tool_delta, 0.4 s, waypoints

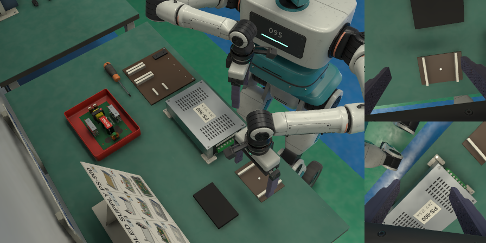R 105 1070 864, 0 100 0, -35 0 -94, 90. L 123 1099 576, 0 100 0, -56 0 83, 128. Base. Camera 1267, -6 81 58, 100 8 0

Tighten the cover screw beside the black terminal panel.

done
